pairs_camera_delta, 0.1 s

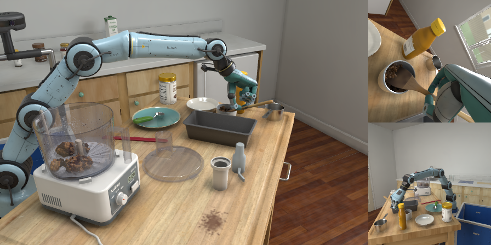R 221 -45 1234, 10 99 9, 85 -13 51, 0, tips 21 43 128, 22 66 129, 8 53 75, -12 52 67, -26 50 61. Camera 592, -1 -89 -45

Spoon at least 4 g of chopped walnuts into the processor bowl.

position x=+3 y=+6 z=-1 rotation rx=+6.2 ry=-1.9 rz=+3.6 thumb thumb_x=+2 thumb_y=+17 thumb_z=-8 index index_x=+4 index_y=-19 index_z=-13 middle middle_x=+0 middle_y=+0 middle_z=+1 ring ring_x=+0 ring_y=+0 ring_z=+0 little little_x=+0 little_y=+0 little_z=+0
